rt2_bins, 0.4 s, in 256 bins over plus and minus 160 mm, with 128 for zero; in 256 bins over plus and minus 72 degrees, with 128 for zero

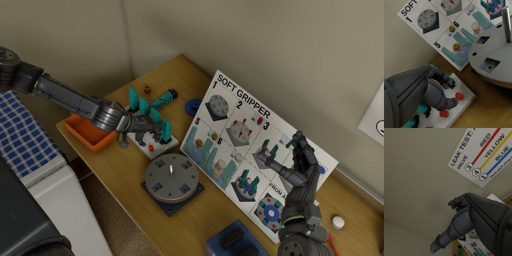R 515 -230 443, 17 97 17, 98 -15 -15, 81, tips 13 -10 103, 18 89 104, 3 90 105, -11 90 102, -24 88 86. L 505 187 65, 6 -1 -100, -97 22 -6, 28, tips 13 -19 104, 20 -60 105, 5 -60 105, -9 -34 56, -18 -33 50. Base. Camera 118 -403 998, 43 45 -78, 72 -69 0

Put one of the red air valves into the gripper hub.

0 128 128 128 128 128 128 0 128 128 128 128 128 128 128 128 128 128 128 128 128 128 128 129 128 105 128 128 128 164 128 128 128 128 128 128 128 128 128 128 128 128 128 128 128 128 128 128
